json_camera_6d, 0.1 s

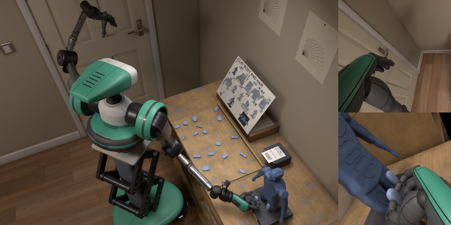R 462 452 1636, 92 -13 38, 36 69 -63, 10, tips 17 29 107, 18 64 108, 7 45 63, -10 43 56, -22 42 51. L -349 -481 1828, 9 67 74, -47 68 -56, 96, tips 15 12 123, 21 -106 124, 4 -106 125, -13 -107 122, -28 -104 102. Base. Camera 1633, -9 -67 -74
{"right": {"position": [0.462, 0.452, 1.636], "rotation": [0.175, -0.715, -0.677, 0.361, 0.686, -0.631], "gripper": 0.010, "thumb": [0.017, 0.029, 0.107], "index": [0.018, 0.064, 0.108], "middle": [0.007, 0.045, 0.063], "ring": [-0.010, 0.043, 0.056], "little": [-0.022, 0.042, 0.051]}, "left": {"position": [-0.349, -0.481, 1.828], "rotation": [0.880, 0.298, -0.371, -0.468, 0.683, -0.560], "gripper": 0.096, "thumb": [0.015, 0.012, 0.123], "index": [0.021, -0.106, 0.124], "middle": [0.004, -0.106, 0.125], "ring": [-0.013, -0.107, 0.122], "little": [-0.028, -0.104, 0.102]}, "base": [0.000, 0.000, 0.000]}

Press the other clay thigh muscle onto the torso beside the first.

{"right": {"position": [0.462, 0.453, 1.636], "rotation": [0.176, -0.715, -0.677, 0.359, 0.687, -0.632], "gripper": 0.007, "thumb": [0.017, 0.030, 0.106], "index": [0.019, 0.060, 0.106], "middle": [0.007, 0.044, 0.066], "ring": [-0.010, 0.042, 0.058], "little": [-0.021, 0.041, 0.053]}, "left": {"position": [-0.349, -0.481, 1.828], "rotation": [0.880, 0.298, -0.371, -0.468, 0.683, -0.560], "gripper": 0.096, "thumb": [0.015, 0.012, 0.123], "index": [0.021, -0.106, 0.124], "middle": [0.004, -0.106, 0.125], "ring": [-0.013, -0.107, 0.122], "little": [-0.028, -0.104, 0.102]}, "base": [0.000, 0.000, 0.000]}
